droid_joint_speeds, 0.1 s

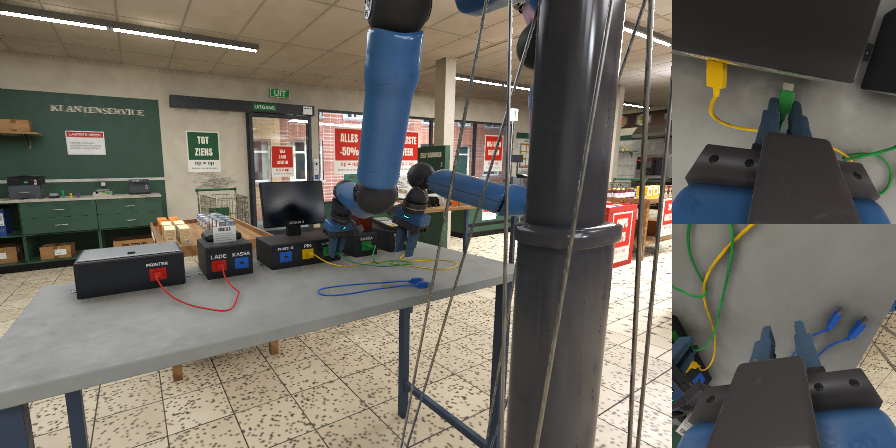R joints -39 -12 119 -7 -94 116, 349 -30 84, 25 5 -97, -95 -20 -25, 28. L joints -18 16 79 -6 -75 19, 585 74 43, 34 0 -94, 0 -100 0, 16. Torso joints 803. Base. Camera -466 649 320, 87 -48 -15, -48 -87 -1

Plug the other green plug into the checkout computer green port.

[-0.09, 0.00, 0.01, 0.07, -0.35, 0.68, 0.70, 0.00, 0.00, 0.00, 0.00, 0.00, 0.00, 1.00, 0.000, 0.000, 0.000, 0.00]
